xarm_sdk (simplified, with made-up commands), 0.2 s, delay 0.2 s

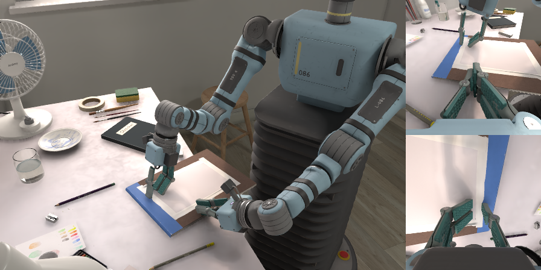R 473 -289 772, 27 -6 -96, 94 -21 28, 35. L 472 -131 785, -9 -88 -46, -99 11 0, 0. Camera 1026 258 1459, -69 -48 -55, -57 82 -1
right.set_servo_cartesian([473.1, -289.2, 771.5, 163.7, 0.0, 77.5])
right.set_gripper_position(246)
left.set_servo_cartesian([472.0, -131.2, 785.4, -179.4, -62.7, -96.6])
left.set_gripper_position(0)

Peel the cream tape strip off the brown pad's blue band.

right.set_servo_cartesian([466.8, -286.7, 761.6, 165.7, -0.3, 77.6])
right.set_gripper_position(224)
left.set_servo_cartesian([472.0, -132.5, 776.4, -179.8, -61.9, -96.2])
